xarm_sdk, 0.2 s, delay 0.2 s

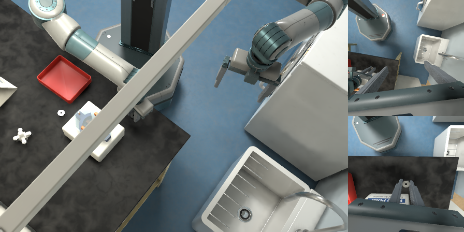R 584 187 55, -1 0 -100, 45 89 -1, 24. L 504 488 335, 0 0 -100, 0 100 0, 128. Camera 1070 331 1282, -40 0 -92, -30 94 13
right.set_servo_cartesian([584.3, 186.7, 54.6, -179.6, -0.2, 153.2])
right.set_gripper_position(158)
left.set_servo_cartesian([503.8, 488.3, 335.2, -180.0, 0.3, -180.0])
left.set_gripper_position(850)

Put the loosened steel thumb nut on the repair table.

right.set_servo_cartesian([584.2, 186.1, 16.4, -180.0, -0.1, 146.7])
right.set_gripper_position(92)
left.set_servo_cartesian([503.5, 488.5, 335.2, -179.9, 0.3, -180.0])
